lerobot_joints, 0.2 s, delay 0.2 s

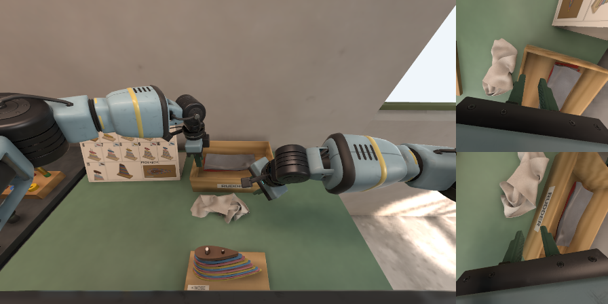R joints 106 39 -100 121 63 -64 -37, 459 -87 146, 34 27 -90, 74 52 43, 33. L joints 118 20 -108 78 -79 77 -33, 557 107 171, 0 0 -100, 100 2 0, 26. Torso joints 464. Base. Head 0 43. Camera 159 0 587, 73 0 -68, 0 -100 0
{"right_j1.pos": 106.2, "right_j2.pos": 39.1, "right_j3.pos": -99.6, "right_j4.pos": 120.5, "right_j5.pos": 62.9, "right_j6.pos": -63.6, "right_j7.pos": -37.0, "right_grip.pos": 30, "left_j1.pos": 117.7, "left_j2.pos": 20.1, "left_j3.pos": -108.0, "left_j4.pos": 78.4, "left_j5.pos": -78.9, "left_j6.pos": 76.9, "left_j7.pos": -33.2, "left_grip.pos": 23, "t1.pos": 464.3, "forward.pos": 0.0, "left.pos": 0.0, "turn_left.pos": 0.0, "pan.pos": -0.1, "tilt.pos": 43.1}

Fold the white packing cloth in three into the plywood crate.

{"right_j1.pos": 96.4, "right_j2.pos": 42.0, "right_j3.pos": -101.9, "right_j4.pos": 127.9, "right_j5.pos": 40.1, "right_j6.pos": -52.7, "right_j7.pos": -35.7, "right_grip.pos": 30, "left_j1.pos": 117.8, "left_j2.pos": 20.0, "left_j3.pos": -108.0, "left_j4.pos": 78.4, "left_j5.pos": -78.9, "left_j6.pos": 76.9, "left_j7.pos": -33.2, "left_grip.pos": 23, "t1.pos": 464.3, "forward.pos": 0.0, "left.pos": 0.0, "turn_left.pos": 0.0, "pan.pos": -0.1, "tilt.pos": 42.9}
